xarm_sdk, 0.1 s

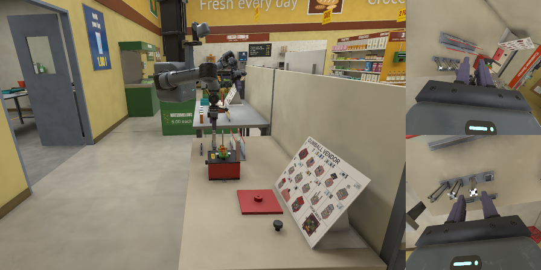R 297 -35 168, 0 0 -100, 43 -90 0, 37. L 405 192 416, 37 -43 -82, 53 -63 57, 20. Base. Camera 895 -1457 631, -41 85 -32, 90 43 -3
right.set_servo_cartesian([296.7, -35.2, 168.4, 179.8, 0.1, 25.4])
right.set_gripper_position(339)
left.set_servo_cartesian([405.3, 192.2, 416.2, 145.4, 0.1, 40.4])
left.set_gripper_position(184)
base.move(0.0, 0.0, 0.0)

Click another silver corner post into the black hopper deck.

right.set_servo_cartesian([296.8, -35.1, 164.9, 179.8, 0.1, 25.4])
left.set_servo_cartesian([405.4, 192.3, 416.3, 145.4, 0.1, 40.4])
base.move(-0.1, 0.1, 0.0)
